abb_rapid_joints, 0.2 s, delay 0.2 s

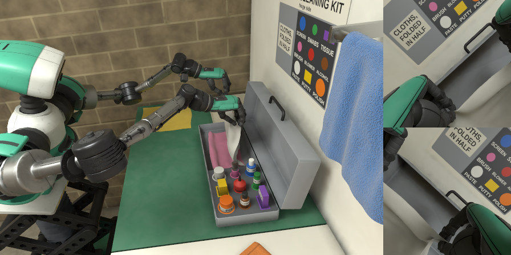R joints 120 19 -103 79 -130 53 -110, 721 11 204, 42 3 -91, 89 16 42, 0, tips 15 32 124, 21 48 125, 8 48 126, -13 47 122, -28 49 109. L joints 76 37 -38 92 37 -68 24, 715 197 218, 41 -2 -91, -90 15 -41, 0, tips 16 -37 123, 22 -48 125, 3 -44 124, -13 -47 122, -28 -49 109. Torso joints 166. Base. Camera 546 -767 707, 2 84 -55, 99 -8 -10
T_ROB_R: MoveAbsJ [120.3,18.9,-103.3,79.1,-129.8,53.0,-110.4], vmax, fine, tool0;
T_ROB_R: g_MoveTo 0.3;
T_ROB_R: Set_thumb [15.4,32.5,123.6];
T_ROB_R: Set_index [21.4,48.1,124.9];
T_ROB_R: Set_middle [7.9,47.5,125.6];
T_ROB_R: Set_ring [-12.8,47.1,122.0];
T_ROB_R: Set_little [-27.6,49.3,109.4];
T_ROB_L: MoveAbsJ [76.1,36.9,-37.9,91.6,37.3,-68.2,24.0], vmax, fine, tool0;
T_ROB_L: g_MoveTo 0.0;
T_ROB_L: Set_thumb [15.9,-37.1,123.2];
T_ROB_L: Set_index [22.0,-47.9,124.9];
T_ROB_L: Set_middle [3.2,-43.9,123.6];
T_ROB_L: Set_ring [-12.5,-46.9,122.0];
T_ROB_L: Set_little [-28.0,-49.3,109.0];
Set_torso [165.9];
Set_base [0.0,0.0,0.0];

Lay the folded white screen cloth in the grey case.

T_ROB_R: MoveAbsJ [120.0,20.7,-103.5,83.5,-129.2,55.1,-108.8], vmax, fine, tool0;
T_ROB_R: g_MoveTo 0.0;
T_ROB_R: Set_thumb [19.4,64.4,109.6];
T_ROB_R: Set_index [18.5,29.5,115.7];
T_ROB_R: Set_middle [4.7,37.6,119.9];
T_ROB_L: MoveAbsJ [73.6,38.7,-37.5,95.2,38.3,-70.5,25.5], vmax, fine, tool0;
T_ROB_L: Set_thumb [19.6,-67.2,108.4];
T_ROB_L: Set_index [18.7,-29.8,115.6];
T_ROB_L: Set_middle [5.3,-37.9,120.1];
T_ROB_L: Set_ring [-12.5,-47.6,121.9];
T_ROB_L: Set_little [-27.7,-49.8,109.0];
